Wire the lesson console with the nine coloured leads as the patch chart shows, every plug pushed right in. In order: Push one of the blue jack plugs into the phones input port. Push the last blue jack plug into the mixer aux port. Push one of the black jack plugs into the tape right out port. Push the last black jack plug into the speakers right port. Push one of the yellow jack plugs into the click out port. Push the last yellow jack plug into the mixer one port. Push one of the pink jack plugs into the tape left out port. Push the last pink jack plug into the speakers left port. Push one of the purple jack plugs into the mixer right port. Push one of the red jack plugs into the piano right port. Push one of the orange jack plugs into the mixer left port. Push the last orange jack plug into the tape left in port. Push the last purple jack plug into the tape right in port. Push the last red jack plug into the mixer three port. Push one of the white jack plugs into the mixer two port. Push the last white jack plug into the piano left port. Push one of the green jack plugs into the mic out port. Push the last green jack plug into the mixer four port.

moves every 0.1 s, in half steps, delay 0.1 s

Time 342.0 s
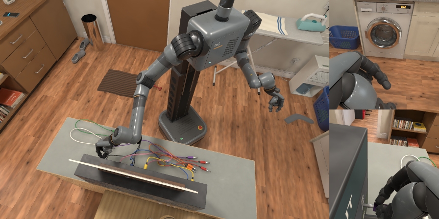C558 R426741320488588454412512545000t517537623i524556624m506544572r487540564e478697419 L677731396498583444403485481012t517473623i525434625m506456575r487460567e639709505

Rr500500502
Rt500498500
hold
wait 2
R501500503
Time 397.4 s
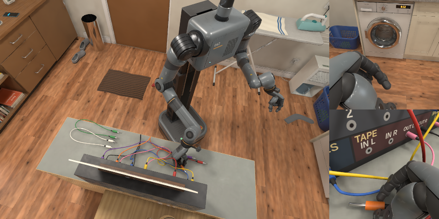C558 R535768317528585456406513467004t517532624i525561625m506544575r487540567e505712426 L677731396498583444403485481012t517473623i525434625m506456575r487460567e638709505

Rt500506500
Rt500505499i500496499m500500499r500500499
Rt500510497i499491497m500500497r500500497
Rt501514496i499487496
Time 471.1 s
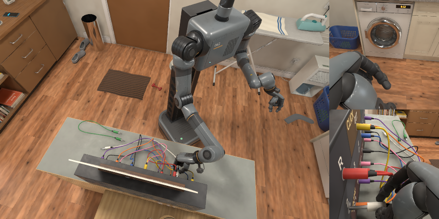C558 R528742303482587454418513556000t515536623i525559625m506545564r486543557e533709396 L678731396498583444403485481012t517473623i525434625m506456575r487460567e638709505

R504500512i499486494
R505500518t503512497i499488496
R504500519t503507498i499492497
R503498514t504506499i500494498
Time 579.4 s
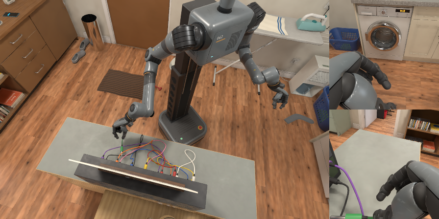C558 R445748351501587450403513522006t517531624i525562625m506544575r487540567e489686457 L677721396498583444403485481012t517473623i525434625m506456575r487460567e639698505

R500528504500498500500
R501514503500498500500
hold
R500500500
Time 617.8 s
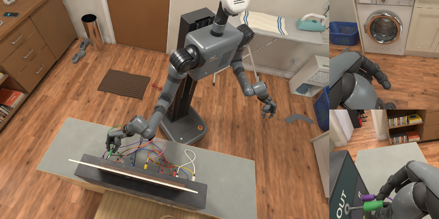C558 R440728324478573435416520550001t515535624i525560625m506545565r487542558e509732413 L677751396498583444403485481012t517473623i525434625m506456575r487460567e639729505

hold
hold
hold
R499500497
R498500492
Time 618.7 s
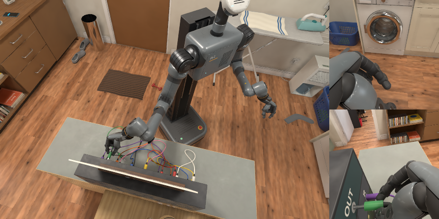C558 R439728321478573435416519550001t515535624i525560625m506545565r487542558e509732410 L677751396498583444403485481012t517473623i525434625m506456575r487460567e639729505

Rt503509498i499490497m500500499r500500499
Rt503511497i499489496
Rt503514496i499486495
Rt504519493i498480492
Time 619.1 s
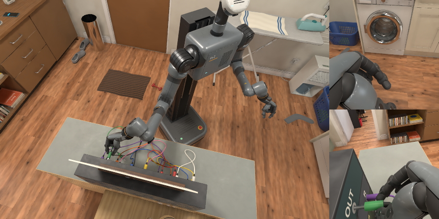C558 R439728321478573435416520550000t514536623i525559625m506545564r487542557e509732410 L677751396498583444403485481012t517473623i525434625m506456575r487460567e639729505

R500500496t504521492i498479491m500500499
R500500493t505521492r500501499
R502500489e492498497
R501500487
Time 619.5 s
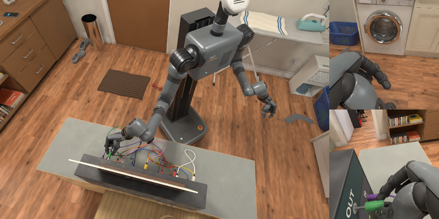C558 R439728321478573435416519551000t513537623i525559625m506545564r486543556e508731410 L677751396498583444403485481012t517473623i525434625m506456575r487460567e639729505

R501500484
hold
R501502491
hold
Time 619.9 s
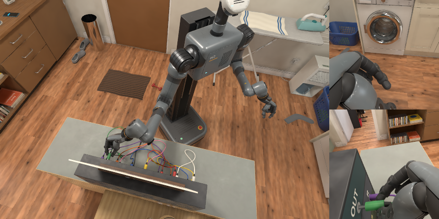C558 R439728319478573435416519551000t513537623i525559625m506545564r486543556e507731409 L677751396498583444403485481012t517473623i525434625m506456575r487460567e639729505

hold
R502502497t505517494i498481492
R501502498t505516495i498483493
R501502498t505511496i499487495m500499502r500499502
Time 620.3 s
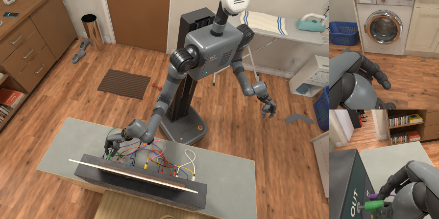C558 R439728319478573435416520551000t513536623i525559625m506545564r486543556e507731409 L677751396498583444403485481012t517473623i525434625m506456575r487460567e639729505

Rt504502499i500496498m500500506r500497506
Rt503495500i500502500m500499510r500499506
Rt503495500i500503500m500500509r500498507
Rt502495501r500499505
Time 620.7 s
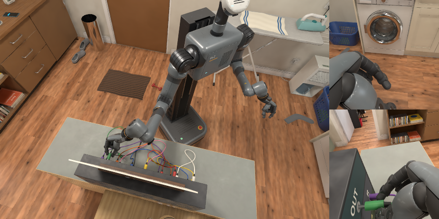C558 R439728319478573435416520550004t516532623i525562625m506544573r487541563e508731409 L677751396498583444403485481012t517473623i525434625m506456575r487460567e639729505

R500500500t501498501m500500502r500499504
R500498504503502495500r500500503
R501498510508502491500t500501500
R501498513513502487500i500499500r500501500
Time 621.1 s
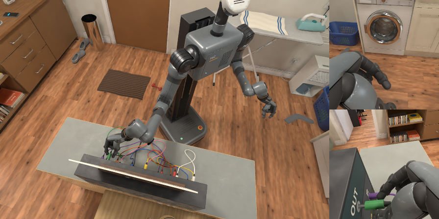C558 R439728320480575437417521551006t517530624i525563625m506544575r487540568e507731408 L678751396498583444403485481012t517473623i525434625m506456575r487460567e639729505

R500500514515502484500
R500498512513502484500r500500499
R499498509509502489500
hold
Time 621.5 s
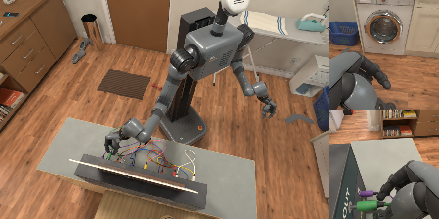C558 R439728323487582444419524554006t517531624i525562625m506544575r487540567e506729404 L677751396498583444403485481012t517473623i525434625m506456575r487460567e639729505

hold
hold
Rt500506500i500495500
hold
Rt500506500i500494500
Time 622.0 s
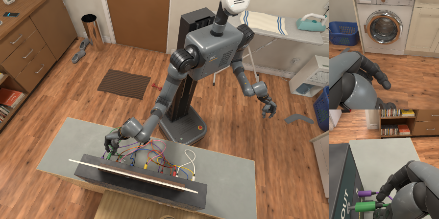C558 R439728323487583445420524555002t517533624i525560625m506544575r487540567e505729403 L677751396498583444403485481012t517473623i525434625m506456575r487460567e639729505

Rt500506500i500494500
Rt500506500i499494500
Rt501503499i500497499
Rt501507497i499493496m500500498r500500499
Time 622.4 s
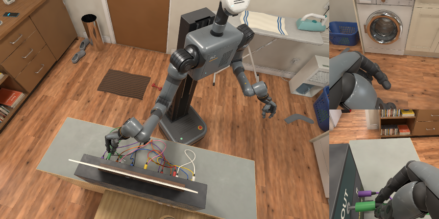C558 R439727323487583445420524555000t516537625i524556626m506544575r487540567e505729403 L677751396498583444403485481012t517473623i525434625m506456575r487460567e639729505

R500502500501500498500t501510496i499490495m500500497r500500497
Rt501512496i499489496m500500497
Rm500500497r500500497
Rm500500497r500500497
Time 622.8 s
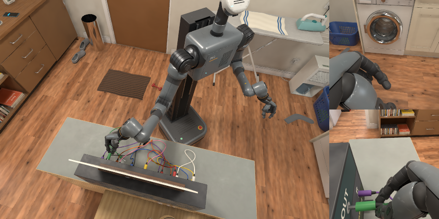C558 R439728323488583445420524555000t516538624i524555625m506544571r487540563e505729403 L677751396498583444403485481012t517473623i525434625m506456575r487460567e639729505

Rm500500497r500500497
hold
R500498500t503515495i499485494m500500497r500500497
R499498497t503518493i499482492m500500497
R500498493t503519493m500500497r500501498
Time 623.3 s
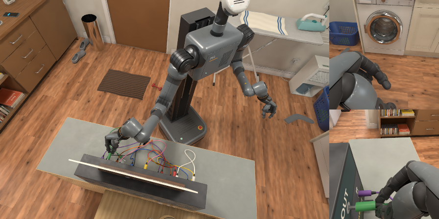C558 R439728323488583446420524555000t516538624i524554625m506544567r487540559e505729402 L677751396498583444403485481012t517473623i525434625m506456575r487460567e639729505

R500498486m500500497r500501498
R500500481i498481491m500501498
R500500478t505519492i498479490m500501498r500501499
R500500474t505519493
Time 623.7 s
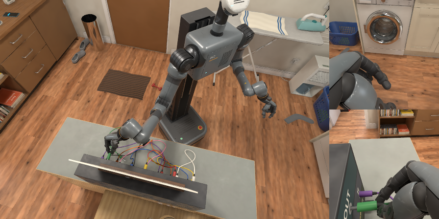C558 R439727322487583446421524556000t514541623i524555625m506544564r487541557e505728401 L677751396498583444403485481012t517473623i525434625m506456575r487460567e639729505

R501500469r500502499 L501502498
R501502465
R499504464
R497504467
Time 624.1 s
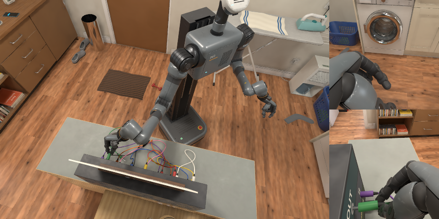C558 R439727320487583446421524556000t513542623i524556626m506545563r486543556e505727398 L678751397498582443403485481012t517473623i525434625m506456575r487460567e639729505

hold
hold
hold
R500502481
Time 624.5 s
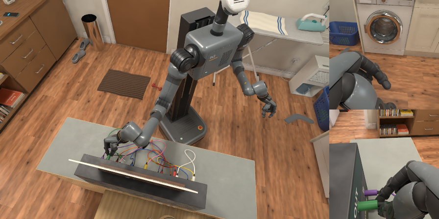C558 R439727319487583446421524557000t513542623i524556626m506545563r486543556e504727398 L678751397498582444403485481012t517473623i525434625m506456575r487460567e639729505

hold
R501502487
R502502497t506517493i498478490 L497500493
R502502497t505509496i499485493m500499503r500499502
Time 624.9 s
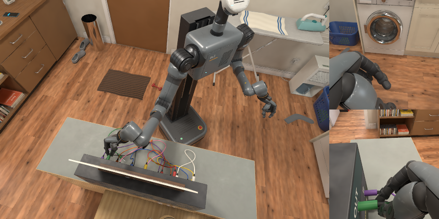C558 R439727319487583446421524556000t513542623i524556626m506545563r486543556e505727399 L678751397498583444403485481012t517473623i525434625m506456575r487460567e639729505

Rt503496500i500499498m500498507r500499505
R505500496t503487501i501509499m500500508r500497508
R502500497t503485501i501510500m500501507r500499506 L501502498
R500500500t502487501i501509500m500501506r500499505e493500507
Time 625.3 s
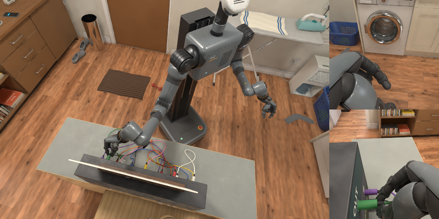C558 R439727319488583445420524555001t516534623i525561625m506544571r487541563e505728399 L677751396499583444403485481012t517473623i525434625m506456575r487460567e638729505

R500498504t500495500i500504500r500500503
R500492512i500501500r500499502
R503484518i500499500 L500498500
R508470529t500501500
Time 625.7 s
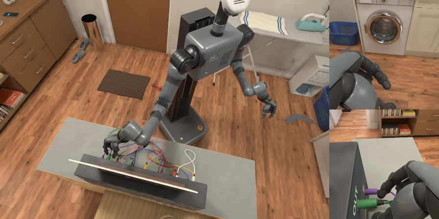C558 R439726320488583445420524555013t517526623i525567625m506544575r487540566e504728401 L677751396498583444403485481012t517473623i525434625m506456575r487460567e639729505

R509462537t500503500i500498500 L500500500
R505468541502492501500t500501500i500499500
R498482544501484503500t500507498i499493498m500499498r500500499
R489498543501474503500t500502500i500497500m500499500r500500501 L501500503
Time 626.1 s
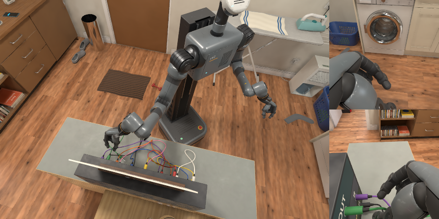C558 R440720328489583445418523552010t517528623i525565625m506544575r487540566e504729406 L677751396498583444403485481012t517473623i525434625m506456575r487460567e639729505

R482512543503468502500t500505499i499495499m500500499r500500499
R480518542503464502500t500498501i500502501m500500501r500500501e488508566
R479518544502464504500t500501500i500498500m500501500r500501500e490504572
R479518544502464504500t501508498i500492497m500500498r500501498
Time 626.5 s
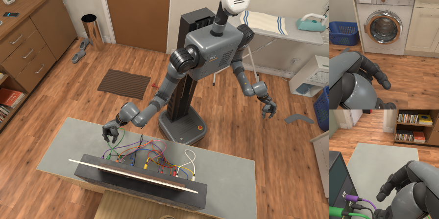C558 R437723337501584445407521531005t517531623i525561624m506544575r487540566e502731419 L677751396498583444403485481012t517473623i525434625m506456575r487460567e639729505

R479518544502464504500t500501500i500499500m500500499r500501500
R480518542502464504500t499497501i500504501m500500501r500499501
R480518542502464504500
R480518542502464504500t500497501m500500501
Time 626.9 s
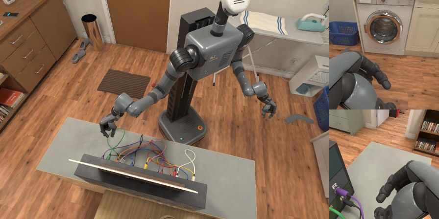C558 R433726345511585448402517508002t517534623i525559624m506544574r487541566e501730429 L677751396498583444403485481012t517473623i525434625m506456575r487460567e639729505

R480518542503464502500
R480518542503464502500
R481516540502466504500
R487512532501474503500
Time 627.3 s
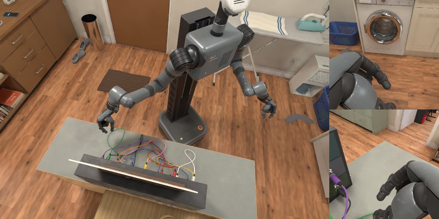C558 R429731356523586455403514479006t517530624i525562625m506544575r487540567e499727443 L677751396498583444403485481012t517473623i525434625m506456575r487460567e638729505

R491508521499484502500
R496504509500492500500
hold
hold
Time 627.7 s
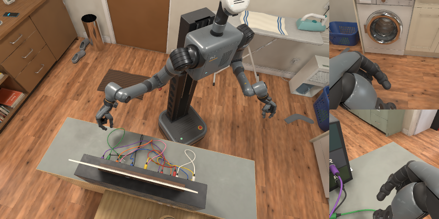C558 R427732360526586457406513468006t517530624i525562625m506544575r487540567e498726446 L677751396498583444403485481012t517473623i525434625m506456575r487460567e638729505

hold
R500514488498498499500t500503500
R498530477497496498500t501507499i500496499m500500498r500501498
R497548465495494497500t500502500i500501500m500499500r500501500
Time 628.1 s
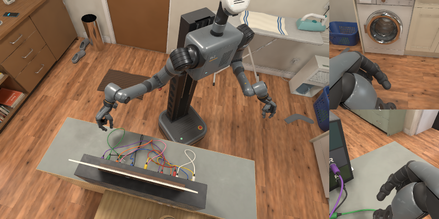C558 R427735357528586457407514467003t517533624i525562624m506544574r487540567e498726445 L678751396498583444403485481012t517473623i525434625m506456575r487460567e638729505

R496560455493494496500t500498500i500499501m500500501
R496566450493492496500t499497500m500500501r500500501
R495564452493492496500i500499500
R499560457493494496500
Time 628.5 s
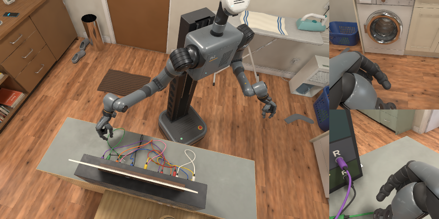C558 R427747348533583455409515462004t517532623i525561625m506544575r487541567e498728441 L677751396498583444403485481012t517473623i525434625m506456575r487460567e638729505

R505554463495496497500
R514546471
R519540479
R522536484
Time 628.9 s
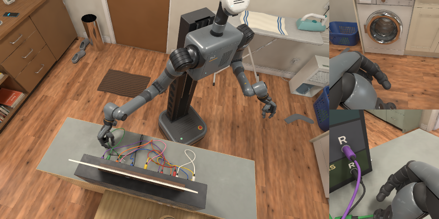C558 R429758341536581453410516459004t517532623i525561625m506544575r487541567e499729436 L677751396498583444403485481012t517473623i525434625m506456575r487460567e638729505

R522536484
R521534482
R521528482
R520518484
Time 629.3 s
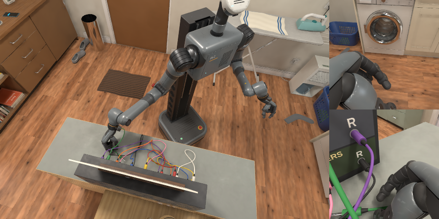C558 R434766336535581453410516459004t517532623i525561625m506544575r487541567e504731433 L677751396498583444403485481012t517473623i525434625m506456575r487460567e638729505

R520508484
R516504486
R511504490
R505502496
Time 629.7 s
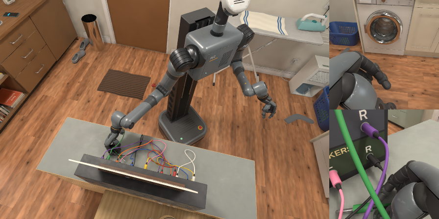C558 R437767334535581453410516459004t517532623i525561625m506544575r487541567e506732432 L678751396498583444403485481012t517473623i525434625m506456575r487460567e638729505

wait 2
R500500500
R501502498t500502500i500498500
Rt500504500i499496500
Rt500504500
Rt500504500i500496500
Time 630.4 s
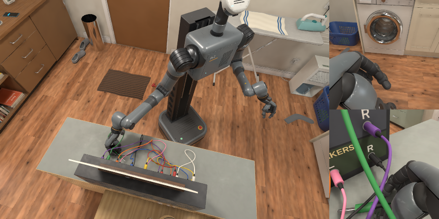C558 R438767333535581453410516459001t517534623i525558625m506544575r487541567e506732432 L678751396498583444403485481012t517473623i525434625m506456575r487460567e638729505

Rt500504500i500495500
Rt500505500
R500502500t500505500i500496500
Rt500505499i500496499
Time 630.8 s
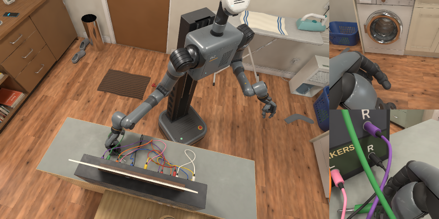C558 R438767333535581453410516459000t517536624i524554625m506544575r487541567e506732432 L678751396498583444403485481012t517473623i525434625m506456575r487460567e638729505

Rt500510497i499491497m500500497r500500497
Rt501511496i499489496
Rm500500497r500500497
Rt501509497i500492497m500500497r500500497
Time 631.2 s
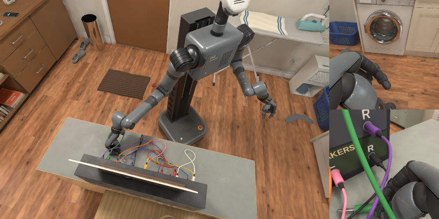C558 R438767333535581453410516459000t517537624i524553625m506544572r487541564e506732432 L678751396498583444403485481012t517473623i525434625m506456575r487460567e638729505

Rm500500497r500500497
Rm500500497r500500497
hold
Rm500500497r500501498
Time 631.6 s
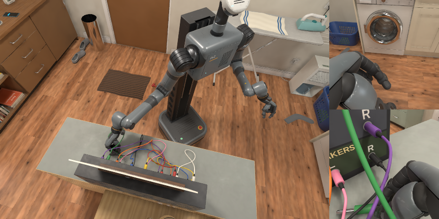C558 R438767333535581453410516459000t517537624i524553625m506544568r487541560e506732432 L678751396498583444403485481012t517473623i525434625m506456575r487460567e638729505

R496502502m500500498
R494500506m500500499r500501500
R489498510m500500501
R482498512500498500500
R475498517500494500500t501508498i499493498m500501500
